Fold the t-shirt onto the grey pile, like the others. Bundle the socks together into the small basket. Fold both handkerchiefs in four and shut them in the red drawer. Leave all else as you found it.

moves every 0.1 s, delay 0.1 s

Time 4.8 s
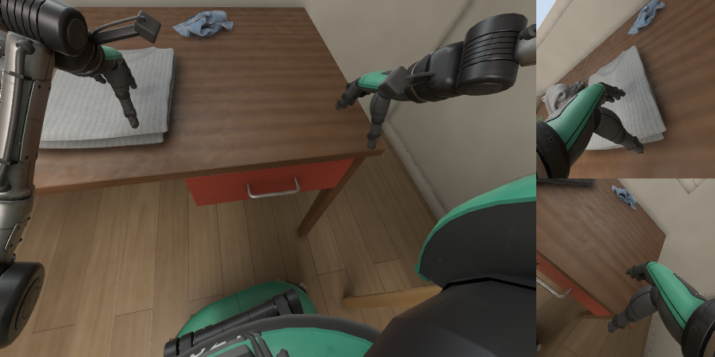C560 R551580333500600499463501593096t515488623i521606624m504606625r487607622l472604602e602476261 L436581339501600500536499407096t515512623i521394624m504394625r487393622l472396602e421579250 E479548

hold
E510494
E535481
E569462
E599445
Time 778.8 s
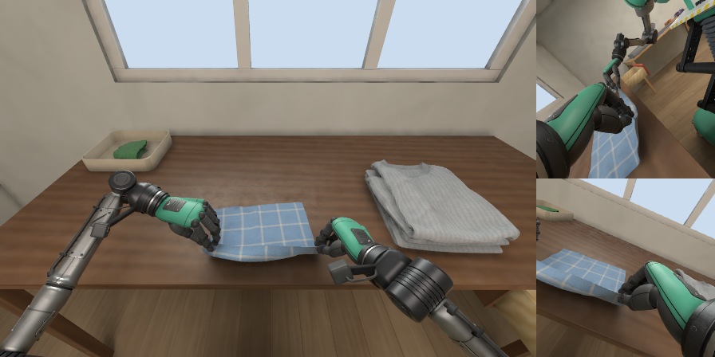C539 R529608323466588532500466594000t515538626i520552626m504551626r488547621l472549609e601594222 L467608323548587487416550522000t512460624i522453625m504450627r487453621l472452609e413593259 E500532

hold
hold
hold
hold
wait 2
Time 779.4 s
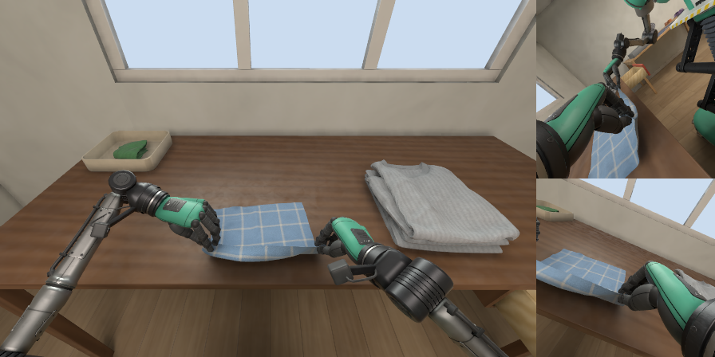C539 R529608323466588532500466594000t515538626i520552626m504551626r488547621l472549609e601594222 L467608323548587487416550522000t512460624i522453625m504450627r487453621l472452609e413593259 E500532

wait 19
R500497504499500500500 L500498502500499500500
R500495508498499500500 L500496504500497499500
R500492514497498500500 L499494507500495498500
R500491518497498500500 L499493509500494498500
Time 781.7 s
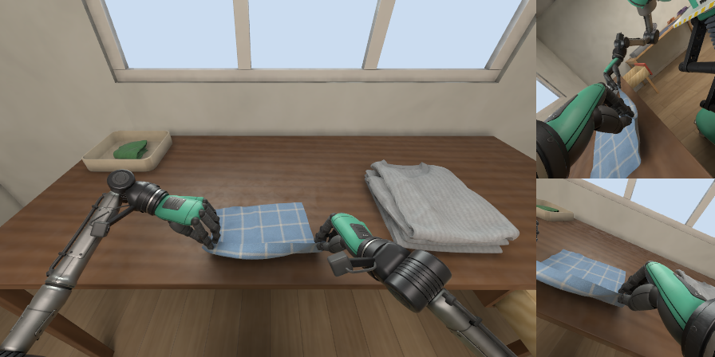C539 R529606325465589530499468595000t515538626i520552626m504551626r488547621l472549609e601594225 L467606324549586488416550519000t512460624i522453625m504450627r487453621l472452609e413593259 E500532

R500491519497498500500 L499493511500493498500
R500492519496498500500 L499494511500493498500
R499493519496498500500 L499496511500493498500
R499495520496498500500 L498497512500493498500
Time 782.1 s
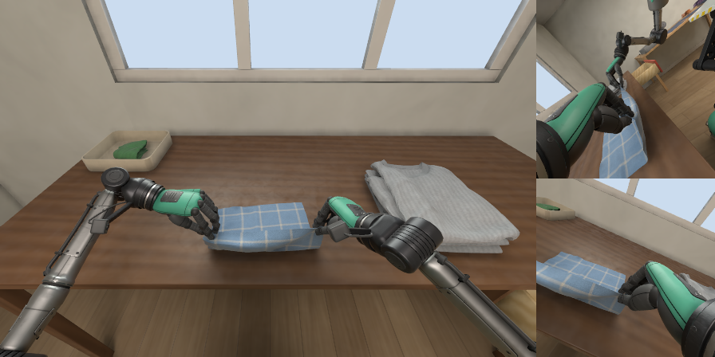C539 R529603334465591524496473596000t515538626i520552626m504551626r488547621l472549609e601594236 L467604329553585493416553511000t512460624i522453625m504450627r487453621l472452609e413593259 E500532

R499498520496499499500 L498498514500494498500
R499499520497499499500 L499499515500494499500
R498500520497499499500 L498500517500494500500
R498500521497499499500 L498501517500495500500
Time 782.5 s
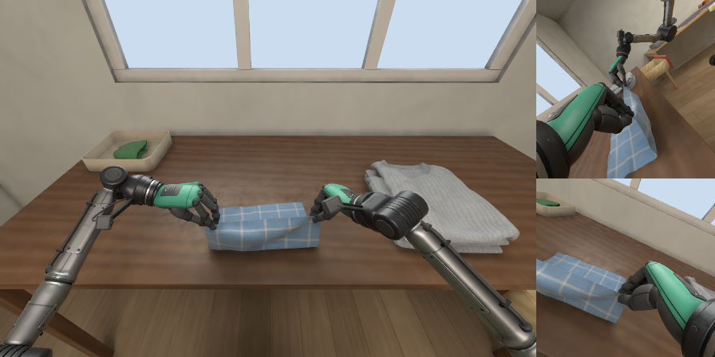C539 R529602342466592518493479597000t515538626i520552626m504551626r488547621l472549609e598593246 L467603335555584498416555503000t513460624i522453625m504450627r487453621l472452609e414593260 E500532

R497501521497499499500 L498501518500495500500
R497502521497499499500 L498501518500495500500
R497502520497499498500 L497501518501495500500
R498502519497500498500 L497501518501494501500
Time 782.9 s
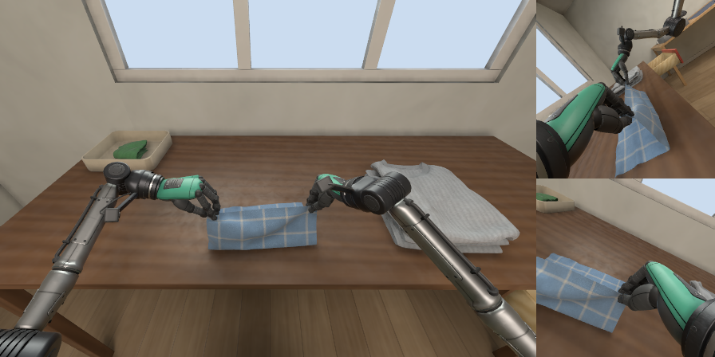C539 R527604351467594512491484598000t515538626i520552626m504551626r488547621l472549609e593592255 L466604343555584502416555497000t513460624i522453625m504450627r487453621l472452609e416591264 E500532

R498503519497500498500 L498502518500494501500
R497505519497500498500 L498505517500495501500
R498507519496500498500 L498508517500494500500
R498510518496499498500 L498510517500494500500
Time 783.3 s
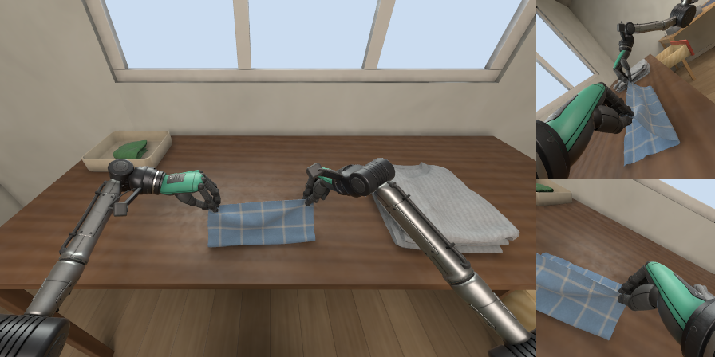C539 R526606359470595507490489599000t515538626i520552626m504551626r488547621l472549609e588590263 L464606351554584506416554490000t513460624i522452625m504450627r487453621l472452609e417589268 E500532

R498511517497499498500 L498511517501494501500
R498512516497500497500 L498512516501494501500
R498513514496500497500 L498513514500495501500
R498514513496500497500 L498513513500496502500
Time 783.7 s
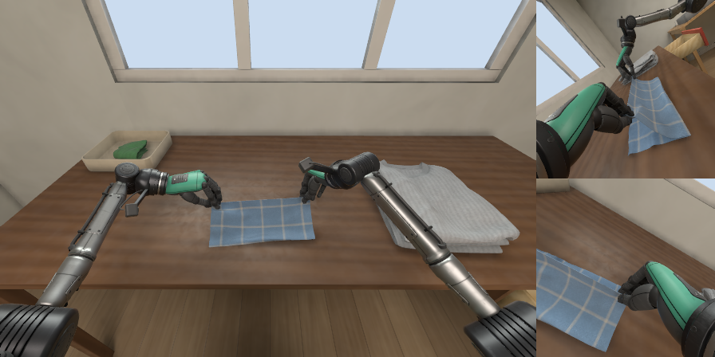C539 R525611366474596501489496599000t515538625i520552626m504551626r488547621l472549609e583588270 L464611359553584511417554483000t513460624i522452625m504450627r487453621l472452609e419587270 E500532

R498514512496500498500 L499513512500496502500
R499515511497500497500 L499513510500496502500
R499517510497500497500 L499514510500497501500
R499517509496500497500 L499515509500497501500
